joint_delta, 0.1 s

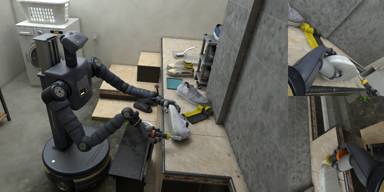R joints 37 12 -24 103 -3 -82 150, 691 -159 746, 89 42 -18, 21 -73 -65, 17, tips 16 31 124, 24 64 126, 6 62 125, -10 43 56, -22 42 51. L joints 38 28 -34 86 46 -17 82, 713 103 742, 40 -91 -8, -91 -40 -3, 53, tips 15 -11 125, 21 -77 125, 4 -81 124, -12 -78 122, -27 -77 109. Torso joints 400. Base. Camera 827 -1069 1564, -22 82 -53, 95 30 6

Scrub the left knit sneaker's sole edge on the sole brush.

R487505508518513494496485t499511497i498488496m500495498r500499499l500500501 L504504491497512507496485t500464492i499521496m501510498r501505500l500500500
